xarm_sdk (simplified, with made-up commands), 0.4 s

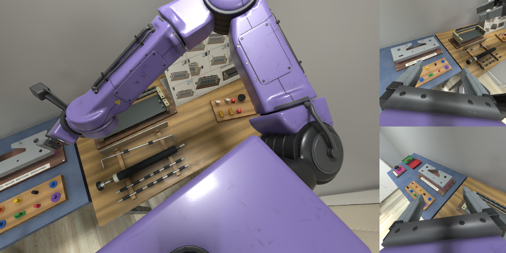R 484 137 1085, 60 58 -55, 66 -75 -6, 94. L 355 467 1073, 62 -55 -56, -69 -72 -5, 94. Base. Head -36 63. Camera 102 -37 1498, 37 -27 -89, -59 -81 0
right.set_servo_cartesian([484.0, 137.1, 1085.4, -173.6, -56.1, 36.2])
right.set_gripper_position(850)
left.set_servo_cartesian([354.7, 467.1, 1073.1, -174.7, -56.0, -48.0])
left.set_gripper_position(850)
base.move(0.0, 0.0, 0.0)
head.move(-36.0, 62.8)

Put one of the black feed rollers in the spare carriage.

right.set_servo_cartesian([427.1, 112.4, 1030.6, -179.5, -39.9, 30.4])
left.set_servo_cartesian([354.6, 466.9, 1073.1, -174.7, -56.0, -48.0])
